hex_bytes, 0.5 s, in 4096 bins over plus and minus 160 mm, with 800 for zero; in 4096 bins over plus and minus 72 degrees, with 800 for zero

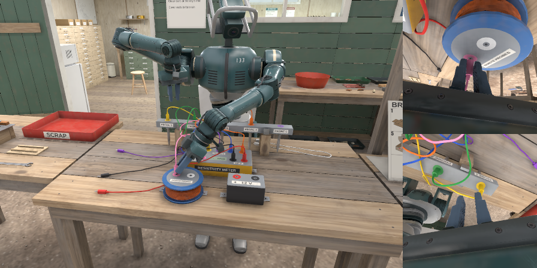R -117 295 1070, -2 98 20, -90 7 -44, 19. L -76 454 754, -58 81 -6, 12 1 -99, 14. Base. Camera 539, 0 40 92, 100 0 0

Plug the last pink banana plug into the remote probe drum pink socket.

800800800800800800D3685C8008827F880A809FFF800800800
